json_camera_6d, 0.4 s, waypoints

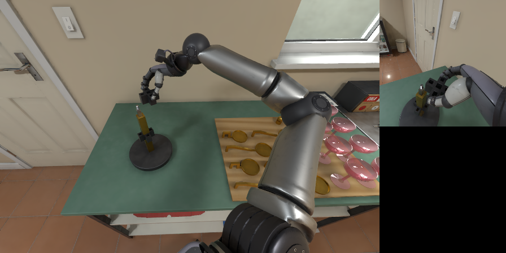R -131 -111 486, -48 80 36, -56 -60 57, 54, tips 13 8 105, 20 74 105, 5 74 105, -9 36 47. Base. Head -37 46. Camera 576, 0 -69 -72
{"arm": {"position": [-0.131, -0.111, 0.486], "rotation": [-0.674, -0.071, -0.735, -0.563, -0.595, 0.573], "gripper": 0.054, "thumb": [0.013, 0.008, 0.105], "index": [0.020, 0.074, 0.105], "middle": [0.005, 0.074, 0.105], "ring": [-0.009, 0.036, 0.047]}, "base": [0.000, 0.000, 0.000], "head": [-0.641, 0.802]}

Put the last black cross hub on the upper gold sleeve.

{"arm": {"position": [-0.170, -0.093, 0.465], "rotation": [-0.675, -0.062, -0.735, -0.572, -0.586, 0.574], "gripper": 0.039, "thumb": [0.015, 0.038, 0.098], "index": [0.019, 0.059, 0.104], "middle": [0.005, 0.057, 0.102], "ring": [-0.009, 0.036, 0.046]}, "base": [0.000, 0.000, 0.000], "head": [-0.640, 0.802]}
